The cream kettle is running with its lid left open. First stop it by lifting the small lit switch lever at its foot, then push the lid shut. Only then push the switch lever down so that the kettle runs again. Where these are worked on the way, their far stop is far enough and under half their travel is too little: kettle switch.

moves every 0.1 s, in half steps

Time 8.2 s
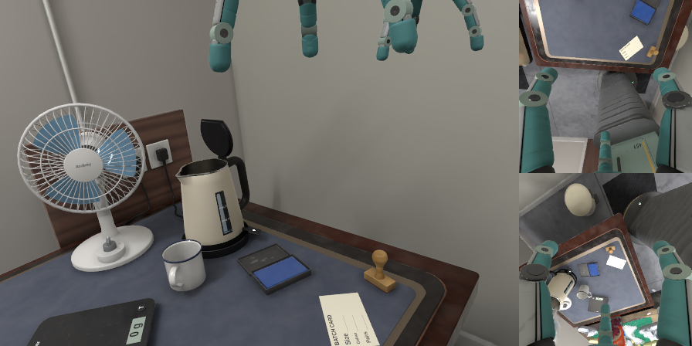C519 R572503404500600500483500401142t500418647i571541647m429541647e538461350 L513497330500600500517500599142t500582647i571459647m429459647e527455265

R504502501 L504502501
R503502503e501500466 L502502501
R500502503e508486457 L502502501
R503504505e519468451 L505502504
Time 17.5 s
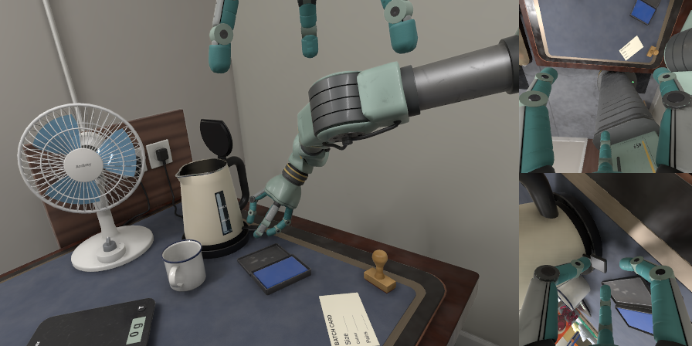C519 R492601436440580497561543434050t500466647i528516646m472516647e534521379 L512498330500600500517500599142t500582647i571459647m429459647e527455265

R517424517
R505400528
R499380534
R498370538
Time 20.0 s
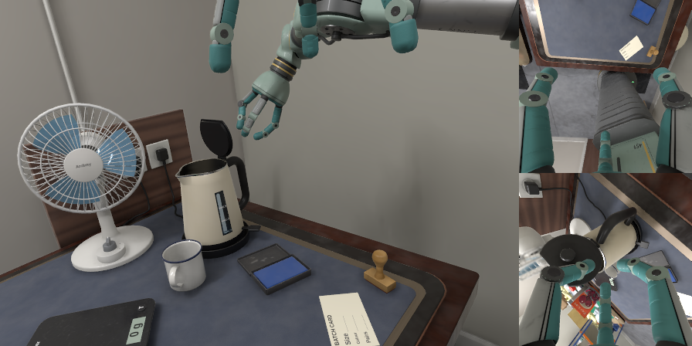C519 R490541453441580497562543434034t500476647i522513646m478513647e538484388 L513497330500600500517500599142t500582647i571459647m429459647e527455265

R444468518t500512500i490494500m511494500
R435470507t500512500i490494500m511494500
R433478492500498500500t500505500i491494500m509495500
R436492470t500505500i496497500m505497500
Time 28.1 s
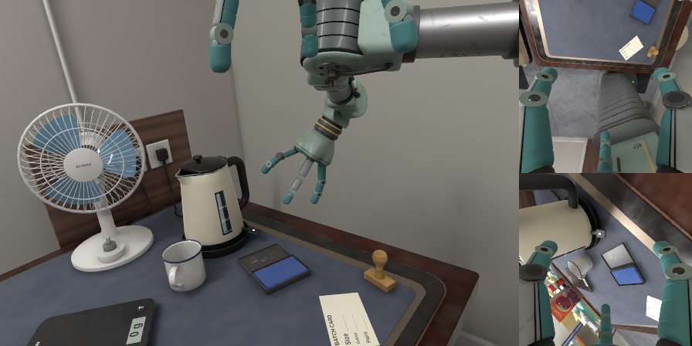C519 R512575432441581496562543435142t500418646i571541646m429541647e532497377 L512497330500600500517500599142t500582647i571459647m429459647e527455265

hold
hold
hold
hold
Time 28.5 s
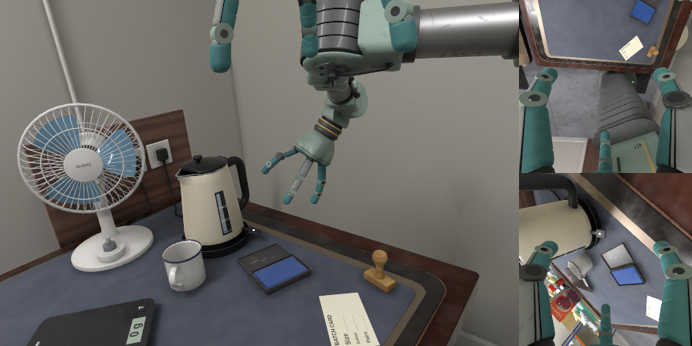C519 R512575432441581496562543435142t500418646i571541646m429541647e532497377 L512497330500600500517500599142t500582647i571459647m429459647e527455265

hold
hold
hold
hold
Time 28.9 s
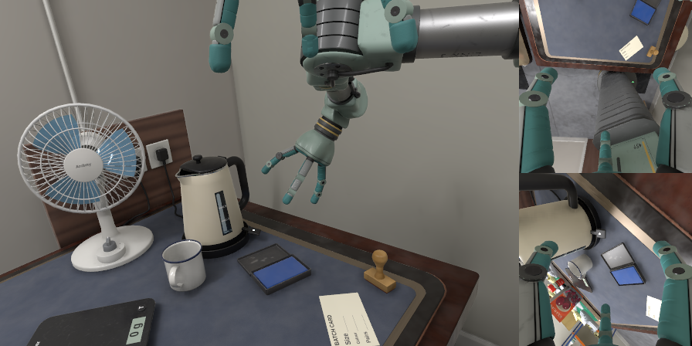C519 R512575432441581496562543435142t500418646i571541646m429541647e532497377 L512497330500600500517500599142t500582647i571459647m429459647e527455265

done
